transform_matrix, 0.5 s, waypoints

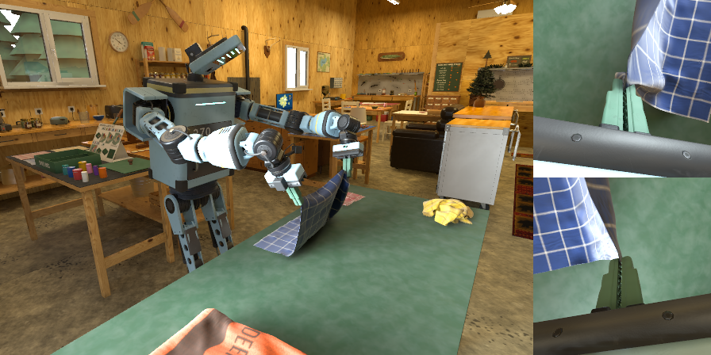R 660 -181 1027, 21 43 -88, 97 1 24, 2. L 660 176 1024, 22 -42 -88, -97 0 -24, 2. Base. Camera 1138 -948 1374, -59 75 -29, 79 61 -2
right matrix: -0.110 0.970 0.215 0.660 0.903 0.008 0.429 -0.181 0.414 0.241 -0.877 1.027; gripper: 0.002
left matrix: -0.099 -0.971 0.218 0.660 -0.905 -0.003 -0.425 0.176 0.413 -0.240 -0.879 1.024; gripper: 0.002
base: 0.000 0.000 0.000

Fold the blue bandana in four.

right matrix: -0.161 0.934 0.318 0.659 0.893 0.000 0.450 -0.172 0.421 0.356 -0.834 0.998; gripper: 0.005
left matrix: -0.086 -0.935 0.344 0.659 -0.962 -0.012 -0.273 0.187 0.259 -0.354 -0.899 0.994; gripper: 0.001
